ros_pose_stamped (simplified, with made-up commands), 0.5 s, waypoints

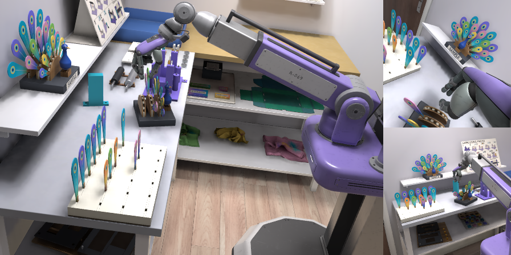R 711 -2 154, 0 4 -100, 95 31 1, 15, tips 15 32 122, 23 62 123, 6 63 123, -9 31 78, -18 32 70. Base. Camera 535 1206 698, 1 -86 -51, -99 -7 11
pose: {position: {x: 0.7112, y: -0.0024, z: 0.1541}, orientation: {x: -0.587, y: -0.810, z: -0.017, w: 0.012}}
gripper: {position: 0.0151}
thumb: {thumb_x: 0.0148, thumb_y: 0.0323, thumb_z: 0.1215}
index: {index_x: 0.0232, index_y: 0.0618, index_z: 0.1227}
middle: {middle_x: 0.0059, middle_y: 0.0630, middle_z: 0.1233}
ring: {ring_x: -0.0086, ring_y: 0.0314, ring_z: 0.0781}
little: {little_x: -0.0181, little_y: 0.0323, little_z: 0.0699}
base: {forward: 0.0000, left: 0.0000, turn_left: 0.000}

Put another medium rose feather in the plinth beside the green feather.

pose: {position: {x: 0.6887, y: 0.2027, z: 0.1366}, orientation: {x: -0.663, y: -0.743, z: 0.069, w: -0.061}}
gripper: {position: 0.0148}
thumb: {thumb_x: 0.0147, thumb_y: 0.0322, thumb_z: 0.1221}
index: {index_x: 0.0232, index_y: 0.0619, index_z: 0.1232}
middle: {middle_x: 0.0058, middle_y: 0.0631, middle_z: 0.1232}
ring: {ring_x: -0.0086, ring_y: 0.0314, ring_z: 0.0777}
little: {little_x: -0.0180, little_y: 0.0324, little_z: 0.0706}
base: {forward: 0.0001, left: -0.0001, turn_left: 0.000}
